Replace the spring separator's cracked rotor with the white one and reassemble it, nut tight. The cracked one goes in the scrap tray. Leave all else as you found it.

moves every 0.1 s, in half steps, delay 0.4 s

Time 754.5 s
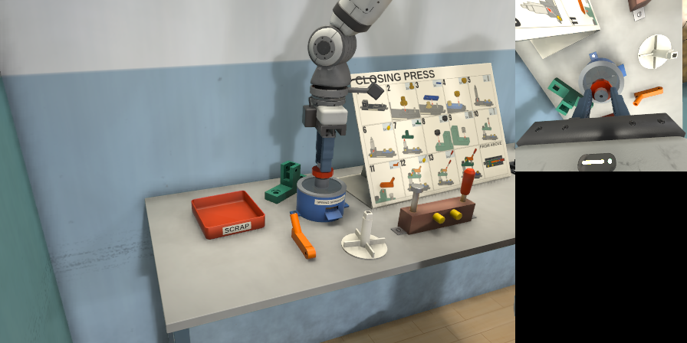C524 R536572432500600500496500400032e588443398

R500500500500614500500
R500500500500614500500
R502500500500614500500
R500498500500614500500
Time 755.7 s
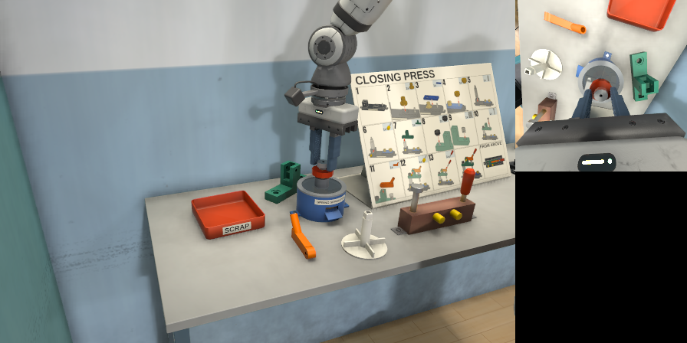C524 R536572432500600500443500582032e588443398

R500500500500546500500
R500498500500520500500
hold
hold
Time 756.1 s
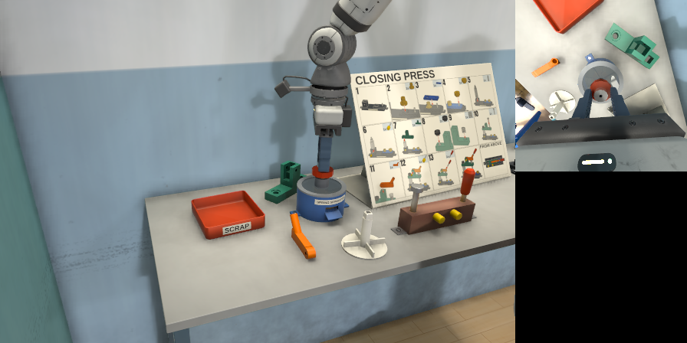C524 R536572432500600500518500598032e588443398

hold
R500500500500500500468
hold
hold
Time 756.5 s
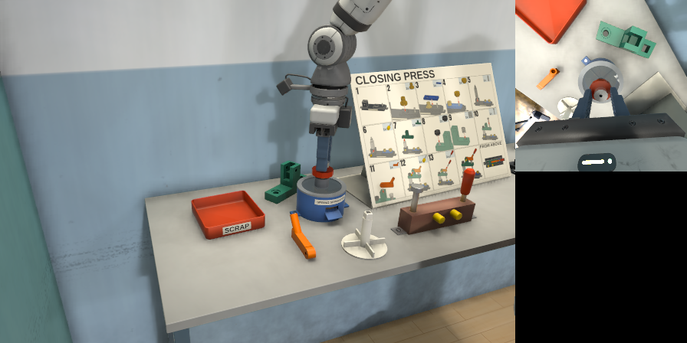C524 R536572432500600500531500595032e588443398

hold
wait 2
R500500500500484500500
R500500500500456500500
R500500500500426500500
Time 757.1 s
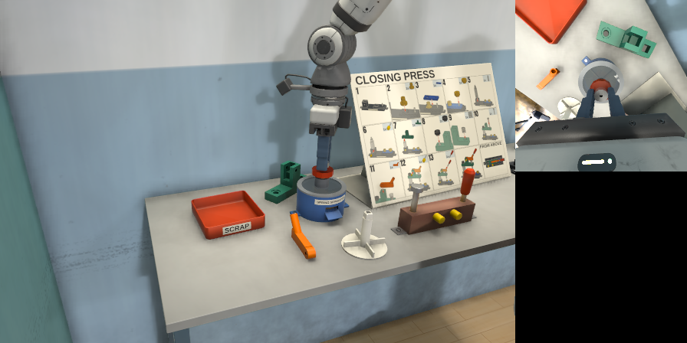C524 R536572432500600500532500595023e588443398

R500500500500404500500
R500500500500390500500
R500500500500386500500
R500500500500386500500
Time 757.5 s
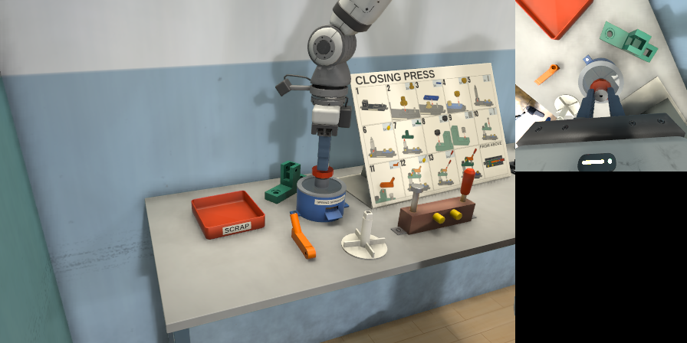C524 R536572432500600500518500598022e588443398

R500500500500386500500
R500500500500386500500
R500500500502384500500
R500500500502384500500
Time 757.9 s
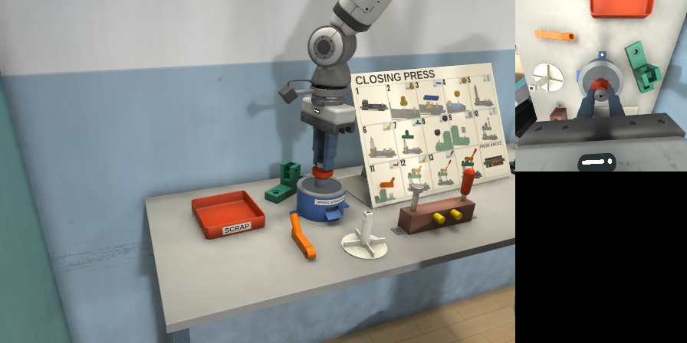C524 R536572432500600500446500584022e588443398

R500500500500386500500
R500500500502386500500
R500500500502384500500
R500500500502384500500
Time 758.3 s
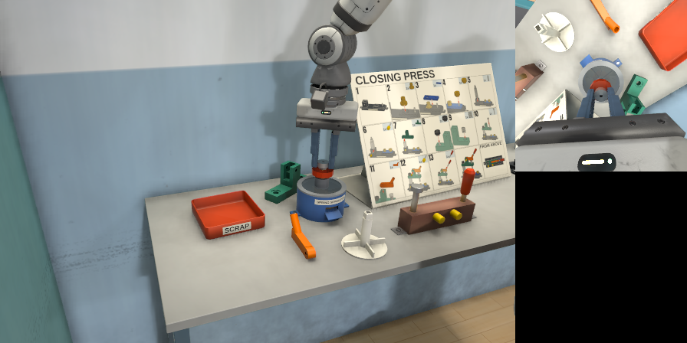C524 R536572432500600500401500517022e588443398

R500500500502386500500
R500500500502386500500
R500500500502386500500
R500500500502386500500
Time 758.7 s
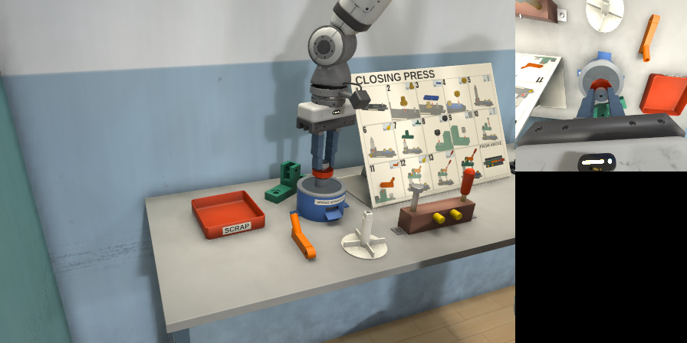C524 R536572432500600500421500438022e588443398

R500500500502384500500
R500500500502384500500
R500500500502386500500
R500500500502386502500
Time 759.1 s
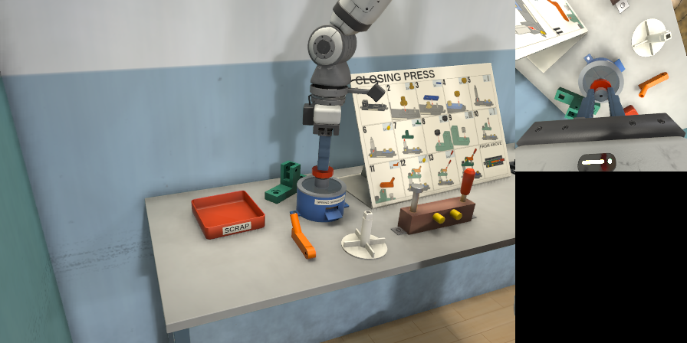C524 R536572432500600500492500400022e588443398

R500500500502386502500
R500500500502384502500
R500498500502384502500
R500498500502386502500
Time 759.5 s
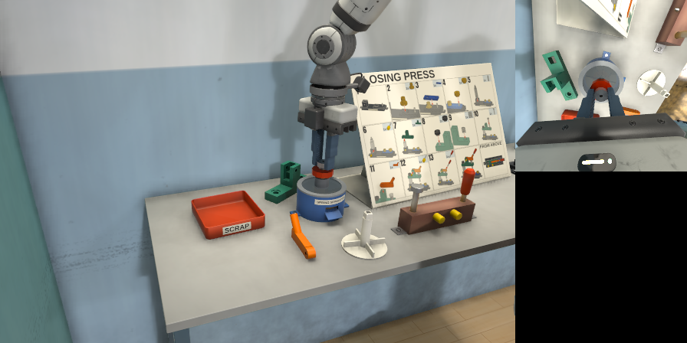C524 R536572432500600499568499427022e588443398

R500498500500386502500
R500498500500404500500
R500498500500438502500
R500498500500468502510
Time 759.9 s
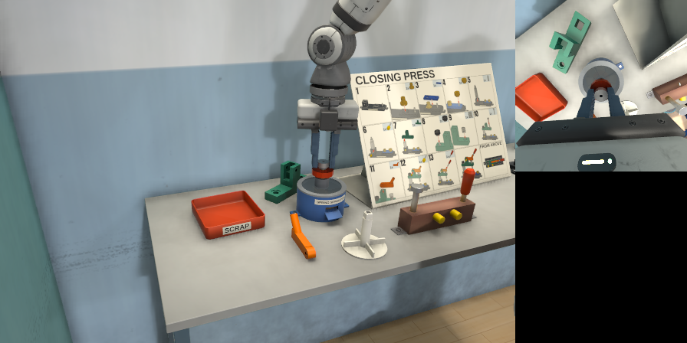C524 R536572432501600500600499502022e588443398

hold
hold
hold
hold
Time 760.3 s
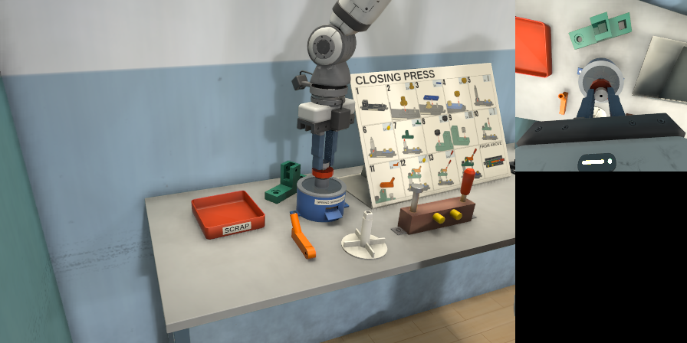C524 R536572432500600500578500563022e588443398

hold
R500500500500516500500
R500500500500544500500
R500500500500572500500
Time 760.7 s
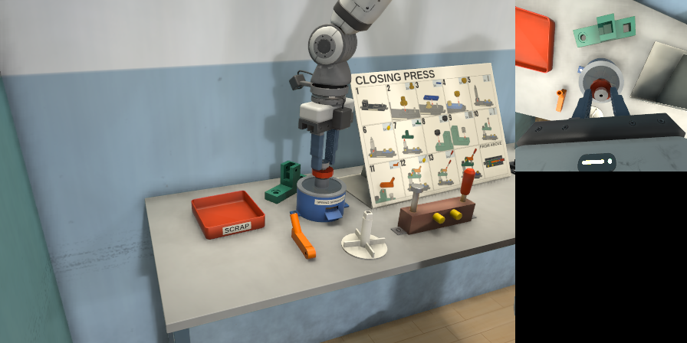C524 R536571432500600500574500567032e588443398

R500500500500596500500
R500500500500610500500
R500500500498614500500
R500500500498614500500
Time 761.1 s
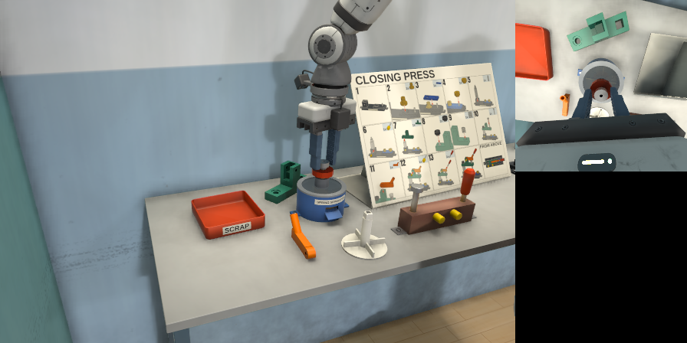C524 R536571432500600500587500550032e588443398

R502500500500614500500
R502500500500614500500
R500500500500614500500
R500500500498616500500
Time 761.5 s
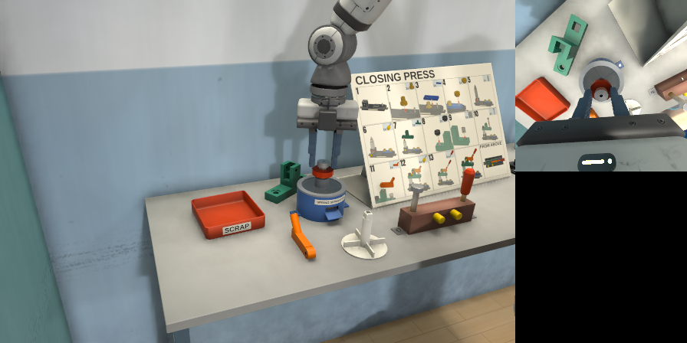C524 R536571432500600500597500474032e588443398

R500500500498616500500
R500498500500614500500
R500498500500614500500
R500500500500614500500
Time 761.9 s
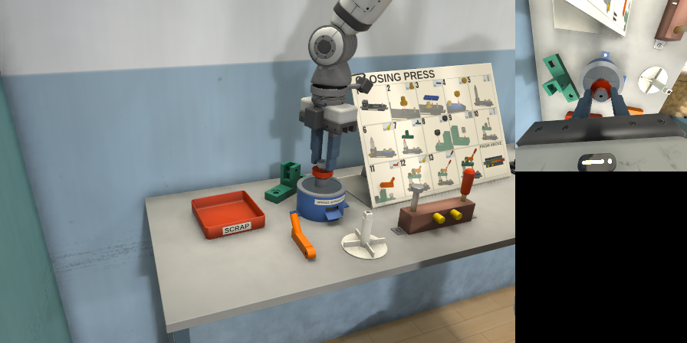C524 R536572432500600500546500411032e588443398

R500500500498614500500
R500500500498614500500
R500500500500614500500
R500500500500614500500
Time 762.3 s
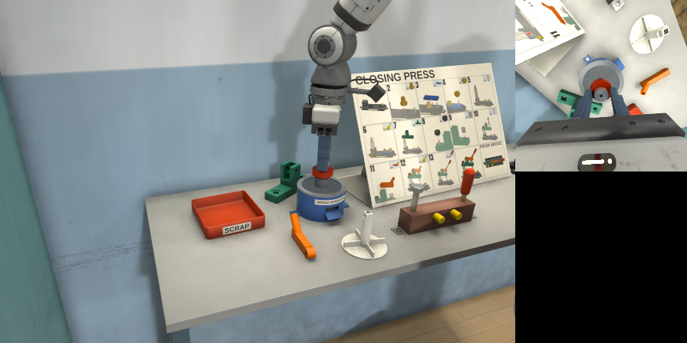C524 R536571432500600500466500406032e588443398

R500500500500616500500
R500498500500616500500
R500498500500614500500
R500500500500614502500
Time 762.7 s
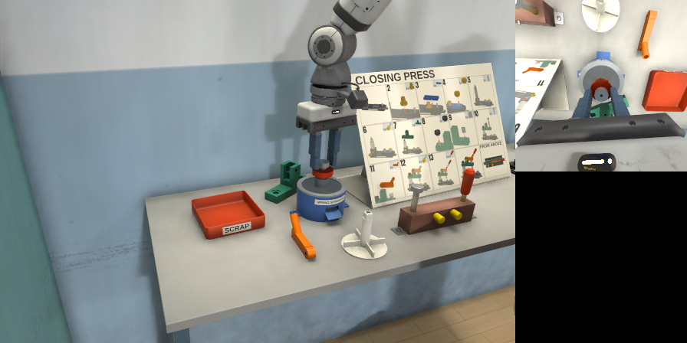C524 R536572432500600500408500462032e588443398

R502500500500614502500
R502500500498614500500
R500500500498614500500
R500500500500616500500
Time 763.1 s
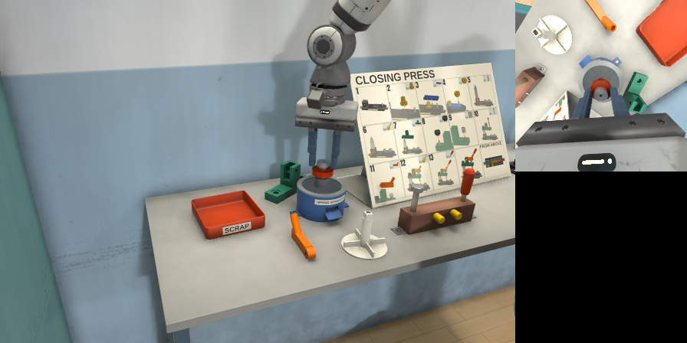C524 R536571432500600500410500543032e588443398

R500498498500616500500
R500498500500596500500
R500500500500562500500
R500500500500530500500
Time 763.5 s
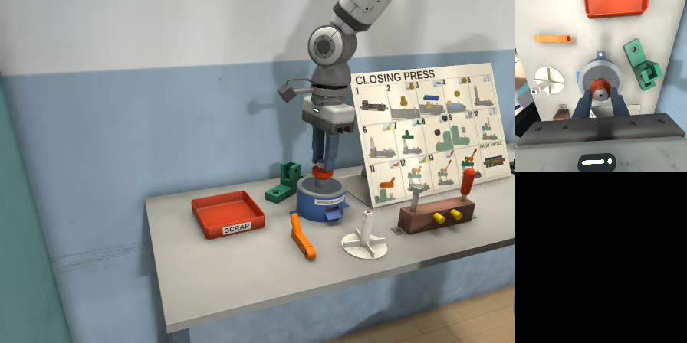C524 R536572432500600500470500596032e588443398

hold
R500500500500502500500
hold
hold
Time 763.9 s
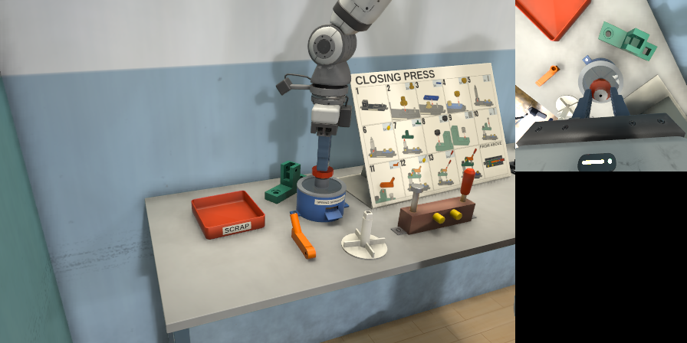C524 R536572432500600500529500596032e588443398

R500500500500500500468
hold
hold
hold
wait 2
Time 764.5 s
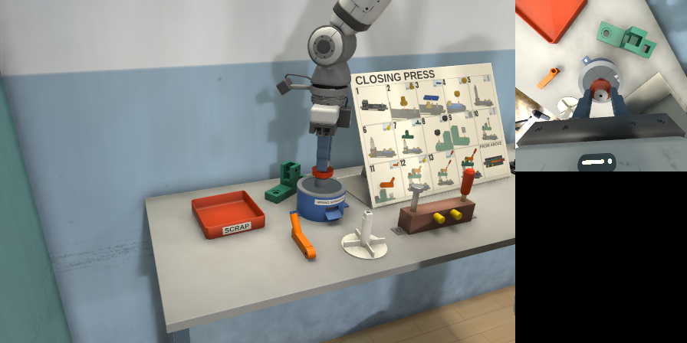C524 R536572432500600500531500595032e588443398

R500498500500484500500
R500498500500456500500
R500498500500426500500
R500498500500404500500
R500498500500392500500
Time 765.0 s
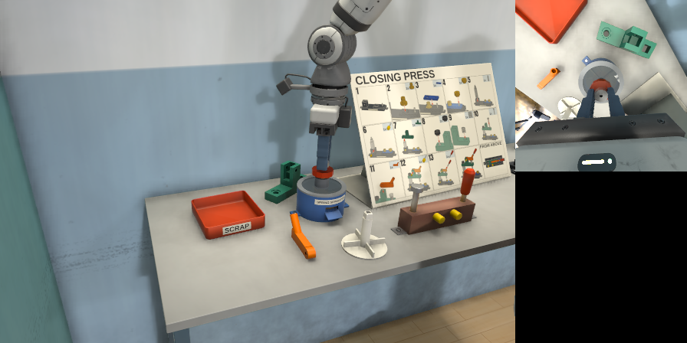C524 R536572432500600500531500595022e588443398

R500498500500386500500
R500498500500386500500
R500498500502386500500
R500498500502386500500
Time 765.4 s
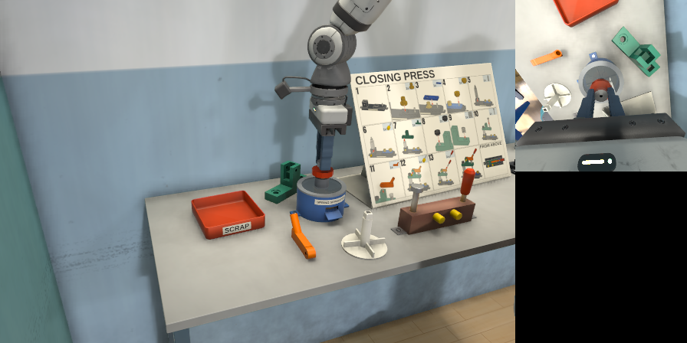C524 R536572432500600500484500599022e588443398

R500498500500384500500
R500498500500384500500
R500498500502386500500
R500498500502386500500
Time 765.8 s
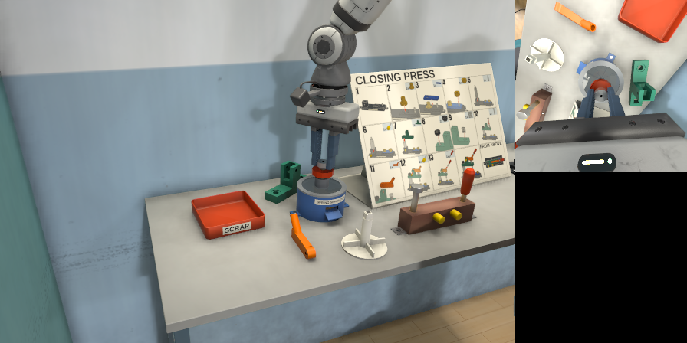C524 R536572432500600500417500555022e588443398

R500498500500386500500
R500498500500386500500
R500498500500384500500
R500498500502384500500
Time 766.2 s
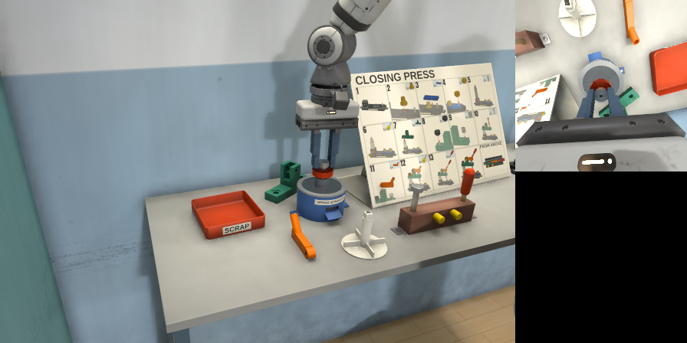C524 R536572432500600500403500475022e588443398

R500498500502386500500
R500498500500386500500
R500498500500386500500
R500498500502386502500
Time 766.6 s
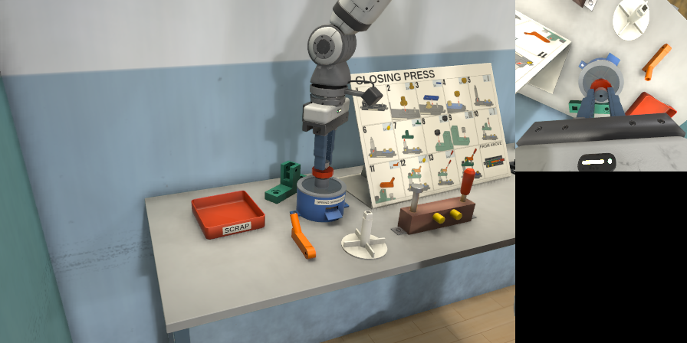C524 R536572432500600500453500412022e588443398

R500498500502384502500
R500498500500384500500
R500498500502386500500
R500498500502386502500
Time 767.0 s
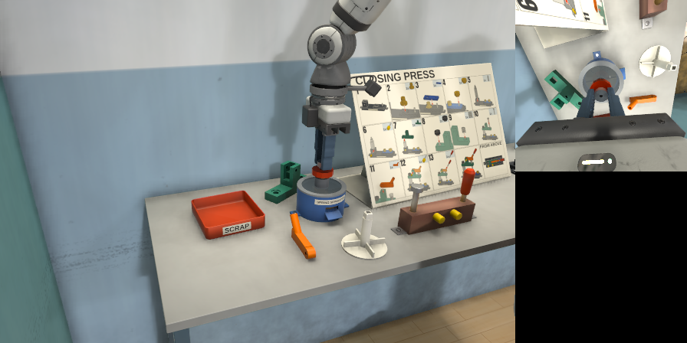C524 R536571432500600500533499406022e588443398

R500498500500386500500
R500498500500386500500
R500498500500386502500
R500498500500404500500
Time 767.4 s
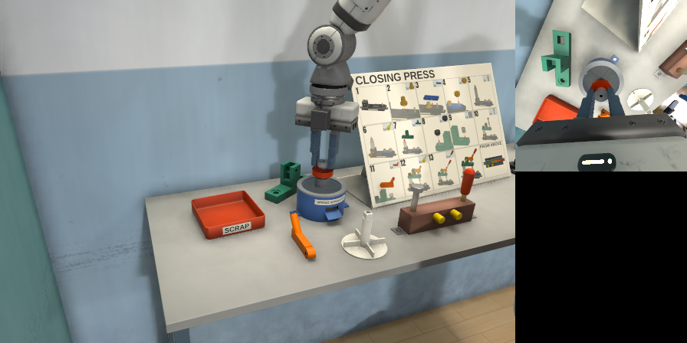C524 R536571432500600500592500461022e588443398

R500498500500436500500
R500498500500468502510
hold
R500498500500498500500
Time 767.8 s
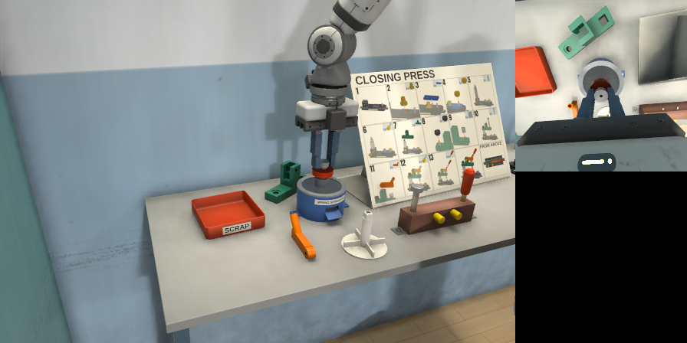C524 R536571432500600500591500541022e588443398

hold
hold
hold
R502500500500516500500
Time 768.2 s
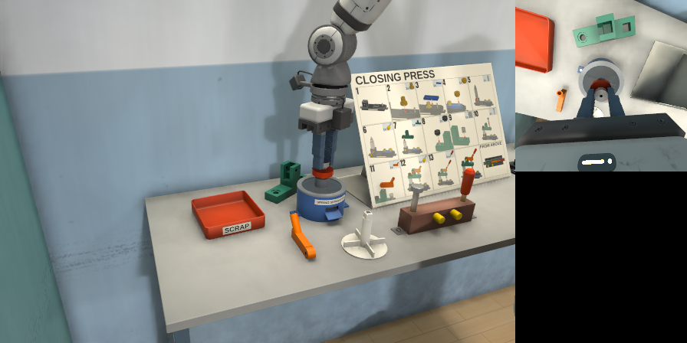C524 R536571432500600500575500567023e588443398

R500500500500544500500
R500498500500572500500
R500498500500596500500
R500500500500610500500
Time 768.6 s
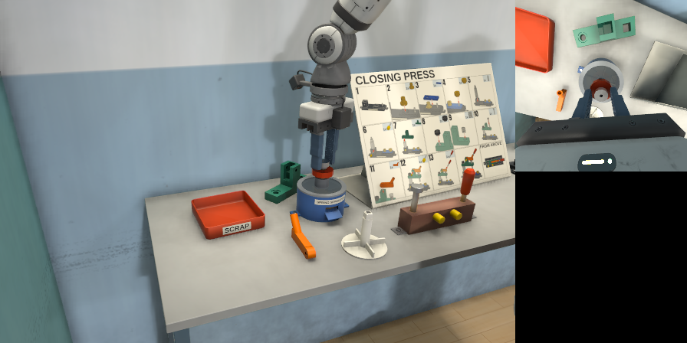C524 R536571432500600500575500566032e588443398

R500500500500614500500
R500500500500614500500
R502500500500614500500
R500500500500614500500
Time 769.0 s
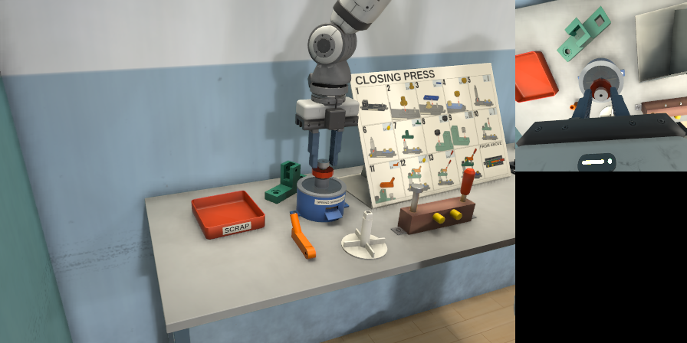C524 R536571432500600500599500515032e588443398

R500500500500614500500
R500500500500616502500
R500500500498616502500
R500498500498614500500
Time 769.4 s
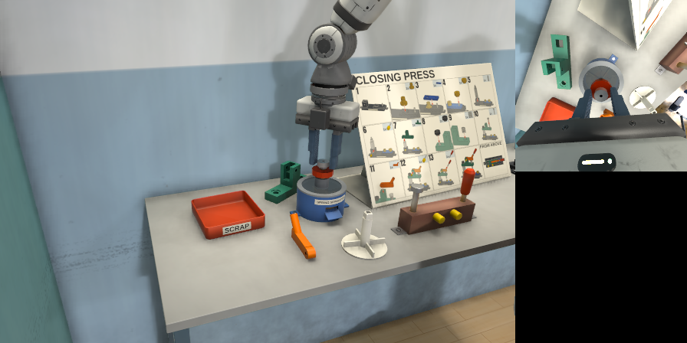C524 R537571432500600500578500437032e588443398

R500498500498614500500
R500500500500614500500
R502500500500614500500
R500500500500614500500
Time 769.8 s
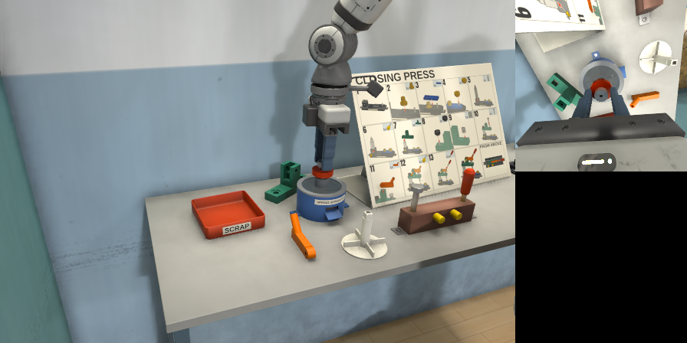C524 R536571432500600500506500400032e588443398

R500500500498616500500
R500500500498616500500
R500500500500614500500
R500498500500614500500
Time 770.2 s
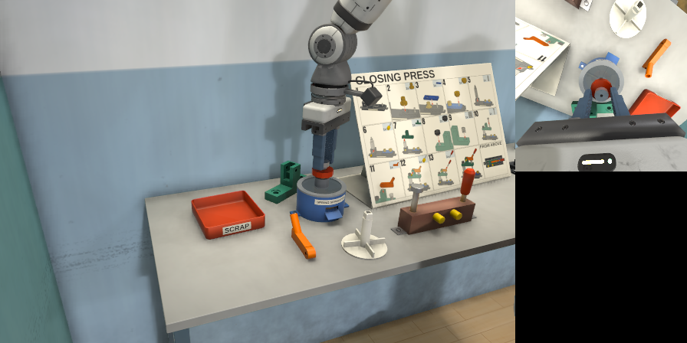C524 R537571432500600500431500428032e588443398

R500498500500614502500
R500500500500614502500
R500500498498614500500
R500500500498614500500
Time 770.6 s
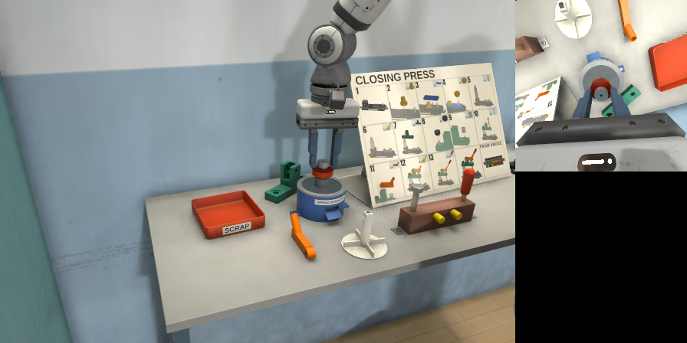C524 R536571432500600500400500503032e588443398

R500500500500614500500
R502500500500616500500
R500500500500616500500
R500498500500596500500
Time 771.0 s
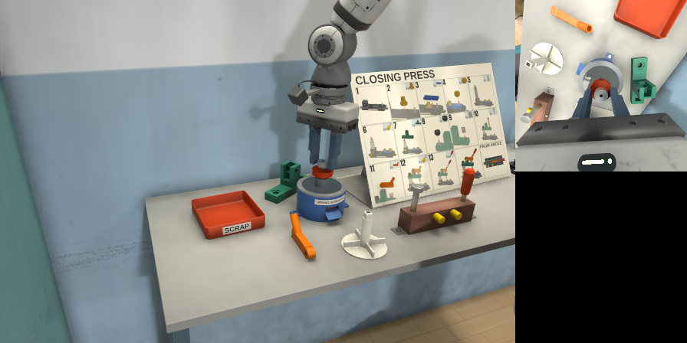C524 R536571432500600500435500576032e588443398

R500498500500562500500
R500500500500530500500
R500500500500512500500
hold
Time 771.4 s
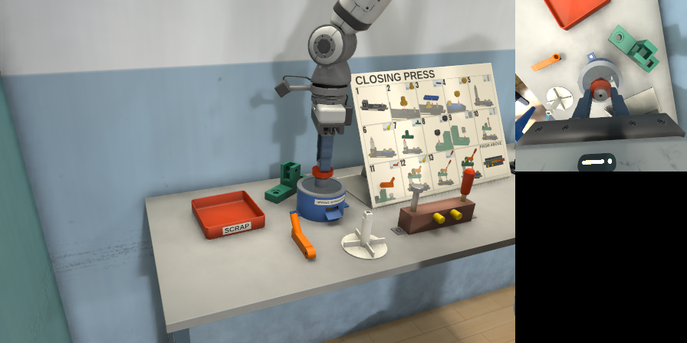C524 R536571432500600500511500599032e588443398

hold
hold
R500500500500498500468
hold
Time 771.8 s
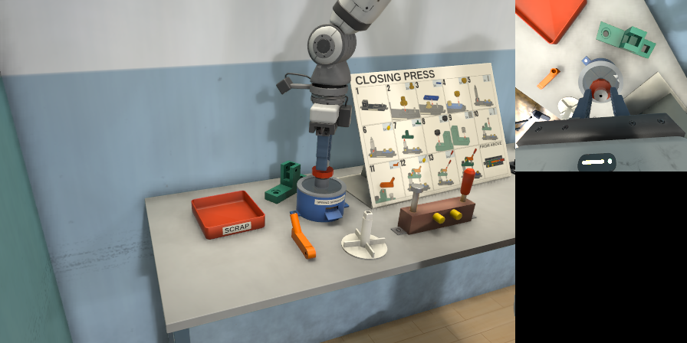C524 R536571432500600500532500595032e588443398

hold
hold
hold
hold
R500500500500486500500
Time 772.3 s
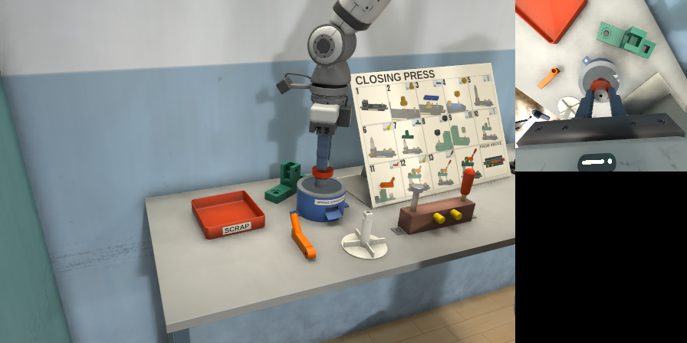C524 R536571432500600500531500595023e588443398

R500500500500458500500
R500500500500426500500
R500500500500402500500
R500500500500390500500
R500500500500386500500
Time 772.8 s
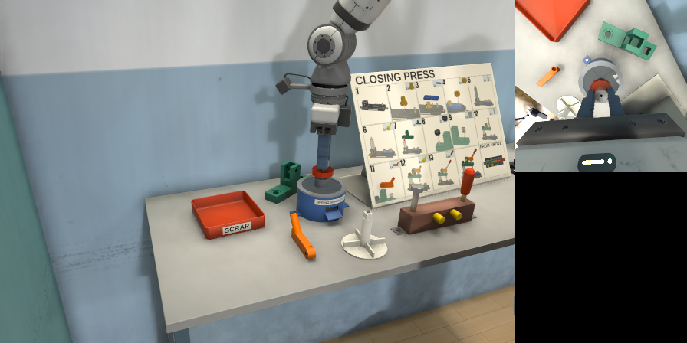C524 R536571432500600500524500597022e588443398

R500500500500386500500
R500500500500386500500
R500498500500386500500
R500498500502386500500
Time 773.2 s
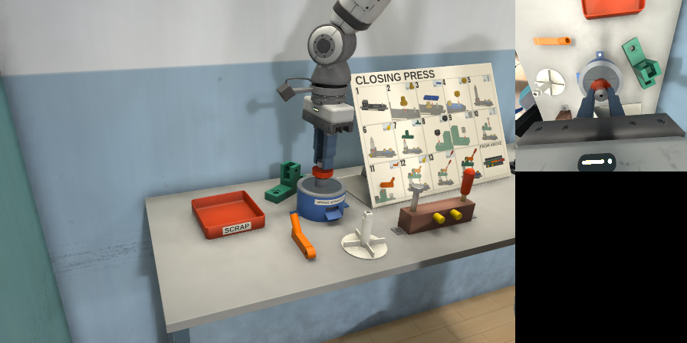C524 R536571432500600500455500589022e588443398

R500498500502386500500
R500498500500384500500
R500498500500384500500
R500498500502386500500
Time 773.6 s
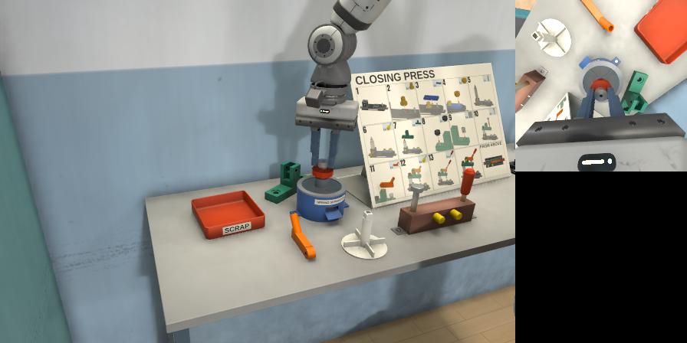C524 R536571432500600500404500527022e588443398

R500498500502386500500
R500498500502386500500
R500498500502384500500
R500498500502384500500
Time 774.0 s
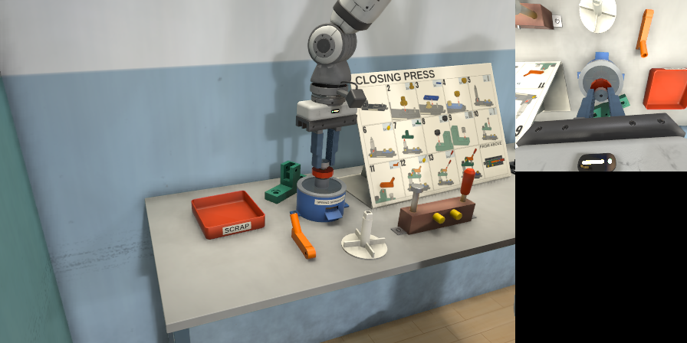C524 R536571432500600500415500447022e588443398

R500498500502386500500
R500498500502386500500
R500498500502386502500
R500498500502384502500
